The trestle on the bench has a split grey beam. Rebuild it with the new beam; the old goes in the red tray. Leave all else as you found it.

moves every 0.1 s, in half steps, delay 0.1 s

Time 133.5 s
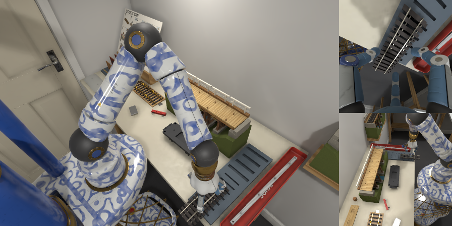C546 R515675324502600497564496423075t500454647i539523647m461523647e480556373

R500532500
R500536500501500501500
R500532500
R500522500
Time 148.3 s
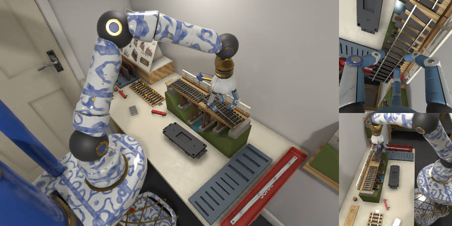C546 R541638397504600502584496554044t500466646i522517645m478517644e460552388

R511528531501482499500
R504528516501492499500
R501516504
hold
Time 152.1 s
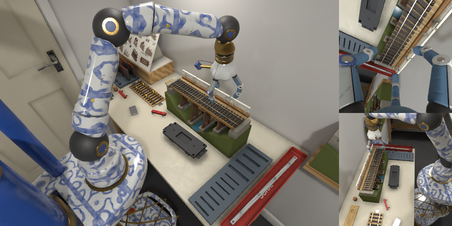C546 R538622399504600503578495562096t500444646i549528647m452528647e454545381

R430450445m490506500e439452434
R434462447
R451476461
R471488476
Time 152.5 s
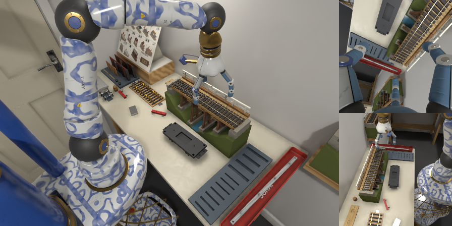C546 R524612387504600503578495562124t500430647i561535647m440535647e442536365

R486496489
hold
hold
hold
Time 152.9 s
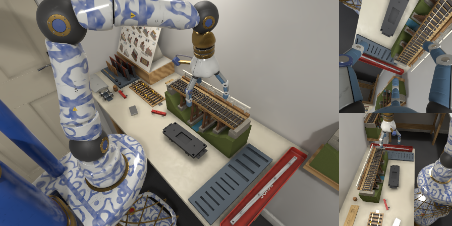C546 R521611385504600503578495562125t500430646i561535647m439535647e441535363

hold
hold
hold
hold
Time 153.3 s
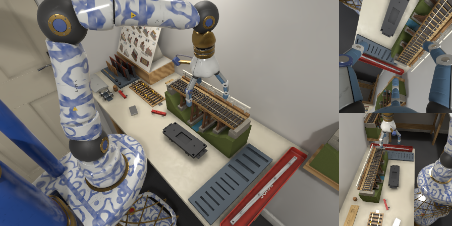C546 R521611385503600503578496562125t500430646i561535647m439535647e441535363

hold
hold
hold
hold
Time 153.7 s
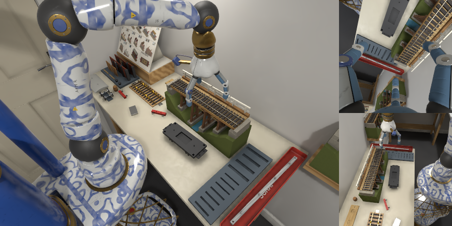C546 R521611385503600503578496562125t500430646i561535647m439535647e441535363

done
